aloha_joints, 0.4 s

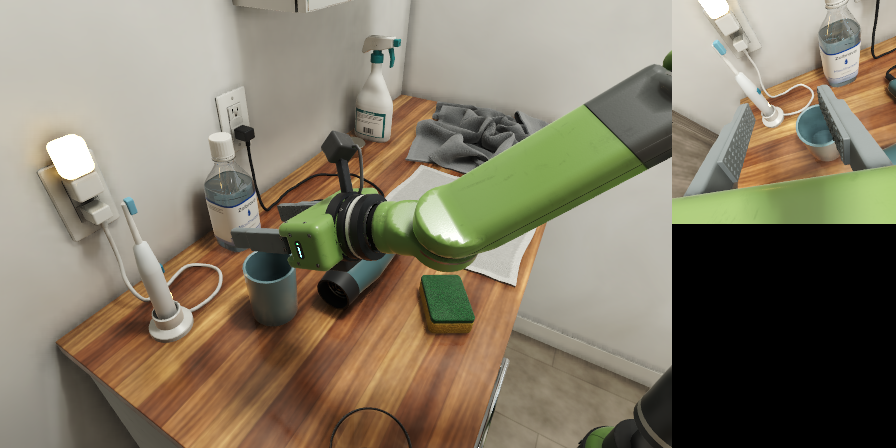R joints -38 38 87 -111 42 -64, 585 276 200, 93 -2 -38, -7 -99 -12, 66. Camera 311 550 493, 42 -67 -61, -85 -53 0
[-0.655, 0.668, 1.516, -1.943, 0.737, -1.111, 0.64]

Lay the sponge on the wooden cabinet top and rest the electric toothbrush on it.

[-0.592, 0.847, 1.331, -2.488, 0.636, -0.772, 0.64]
